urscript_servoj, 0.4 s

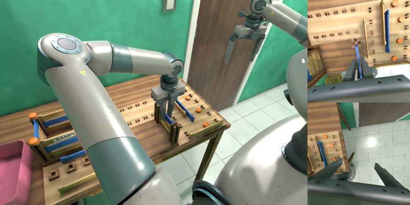R joints 106 72 -81 102 -80 112 -126, 506 -499 264, 0 0 -100, -37 -93 0, 128. L joints 114 10 -109 111 108 -69 89, 482 -37 133, 0 0 -100, -8 -100 0, 22. Torso joints 629. Camera 61 303 713, 62 -40 -68, -54 -84 1
servoj([1.8450, 1.2593, -1.4129, 1.7878, -1.3889, 1.9582, -2.1957]) # right
rq_move(0) # right
servoj([1.9872, 0.1746, -1.9108, 1.9357, 1.8792, -1.1959, 1.5491]) # left
rq_move(212) # left
set_torso([0.629])

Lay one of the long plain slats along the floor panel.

servoj([2.0138, 0.1759, -1.8746, 1.8898, 1.9319, -1.2430, 1.5036]) # left
